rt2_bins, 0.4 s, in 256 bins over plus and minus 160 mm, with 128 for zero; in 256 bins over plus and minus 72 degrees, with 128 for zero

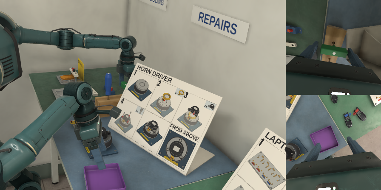R 407 -333 146, 32 -10 -94, -15 -99 5, 85. L 588 211 119, 1 -2 -100, 20 -98 3, 94. Base. Camera 293 -1089 707, 25 87 -42, 97 -24 9

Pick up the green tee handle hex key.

0 128 128 128 128 128 128 58 128 128 128 128 128 128 140 128 128 128
